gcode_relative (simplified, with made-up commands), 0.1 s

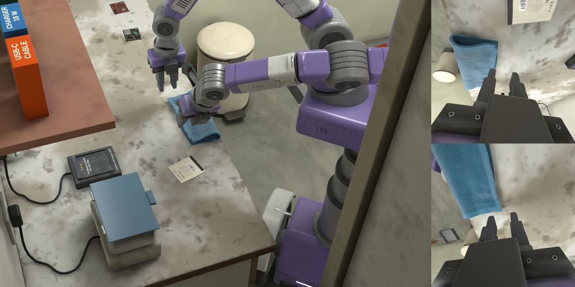R 132 -566 917, -2 -3 -100, 69 -73 0, 27. L 247 -457 924, -18 -40 -90, 69 -70 17, 27. Camera 1368 25 2164, -64 -23 -74, -37 93 4

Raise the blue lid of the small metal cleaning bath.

T1 G91 G1 X2.9 Y1.9 Z0.6 A0.0 B-0.6 C-0.7 S26.8
T2 G91 G1 X0.6 Y4.5 Z1.7 A0.1 B-0.2 C-0.2 S27.4
